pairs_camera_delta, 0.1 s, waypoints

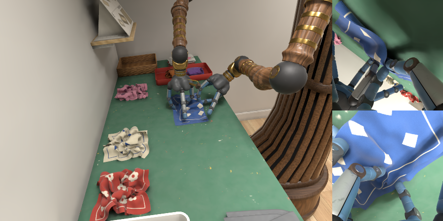R 81 -31 1216, 5 85 52, -99 9 -5, 39, tips 0 -20 179, 146 0 157, -1 39 186, -146 0 157. L 187 -54 1206, -69 64 33, 72 56 41, 0, tips 0 8 177, 146 0 157, 0 -9 172, -146 0 157. Base. Camera 644, -10 -84 -52

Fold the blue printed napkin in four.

R: position x=+3 y=+4 z=+4 rotation rx=+0.3 ry=+0.7 rz=-1.2 grip=+6 thumb thumb_x=+0 thumb_y=+1 thumb_z=+0 index index_x=+1 index_y=+0 index_z=-1 middle middle_x=+1 middle_y=+6 middle_z=-1 ring ring_x=+0 ring_y=+0 ring_z=+1 | L: position x=+0 y=+0 z=+0 rotation rx=+0.1 ry=+0.3 rz=-0.6 grip=+1 thumb thumb_x=+0 thumb_y=-7 thumb_z=-4 index index_x=+0 index_y=+0 index_z=+0 middle middle_x=+1 middle_y=+9 middle_z=-5 ring ring_x=+0 ring_y=+0 ring_z=+0 | base forward=+0 left=+0 turn_left=+0.1
